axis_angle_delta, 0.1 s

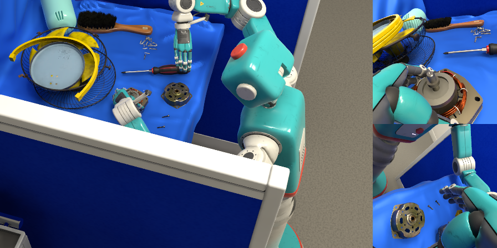R 334 -179 130, -3 -3 -100, -33 94 -1, 63, tips 10 -18 75, 14 79 76, 2 80 77, -9 80 74, -19 77 60. L 457 -57 40, -25 -55 -80, -87 49 -7, 63, tips 10 9 81, 14 -67 83, 2 -72 82, -9 -70 80, -19 -76 62. Camera 67 981 1457, 12 -57 -81, -96 -27 4

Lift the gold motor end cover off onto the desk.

right position: 0.0 0.0 0.0; thumb: 0.0 -0.1 0.0; middle: 0.0 0.0 0.0; little: 0.0 0.0 0.0
left position: -0.2 -0.2 0.3; rotation: 0.29 -0.95 -0.13 7.9; gripper: 5.3; thumb: -0.1 -2.1 0.1; index: -0.1 1.2 0.2; middle: 0.1 1.3 0.1; ring: 0.1 0.6 0.1; little: 0.0 0.0 0.0
